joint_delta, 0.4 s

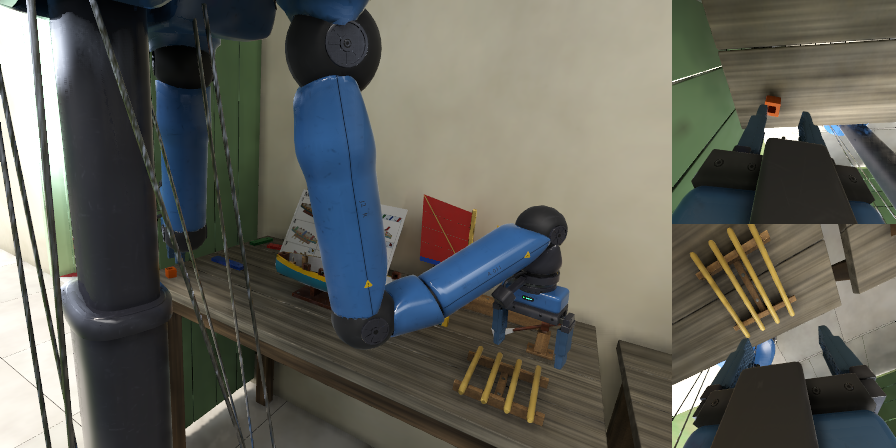R joints 27 6 115 0 -113 -27, 433 -398 162, 13 -7 -99, 0 -100 7, 94. L joints 73 4 101 1 -105 -72, 193 578 73, 1 -1 -100, 2 -100 1, 46. Torso joints 764. Base. Camera -257 -584 529, 68 69 -26, 72 -69 7

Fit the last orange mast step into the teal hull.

R500500500499500500500 L523516439495546475500 B500500500
